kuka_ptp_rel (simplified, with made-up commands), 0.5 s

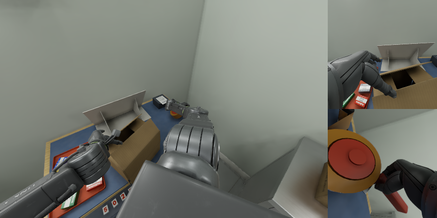R joints -11 59 7 51 5 -77 69, 158 -787 945, -59 -14 -80, -8 -97 23, 16, tips 15 25 104, 15 54 105, 3 53 105, -10 51 101, -23 50 91. L joints 82 -5 -95 107 27 -72 125, 384 -257 1178, 2 -60 -80, -98 14 -14, 61, tips 13 11 103, 13 -89 104, 5 -36 62, -8 -34 56, -18 -33 50. Torso joints 894. Base. Head -69 41. Camera 83 -83 1572, 27 -70 -66, -93 -36 0

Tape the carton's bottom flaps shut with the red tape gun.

R: PTP_REL {A1 -3.83, A2 -0.55, A3 -20.74, A4 -7.59, A5 -43.77, A6 6.14, A7 27.78}
R: GRIP(0.7)
R: SET_thumb({thumb_x -1.3, thumb_y 0.2, thumb_z 0.3})
R: SET_ring({ring_x 0.5, ring_y 1.3, ring_z 0.6})
L: PTP_REL {A1 -0.02, A2 0.04, A3 0.00, A4 -0.02, A5 0.00, A6 0.06, A7 -0.02}
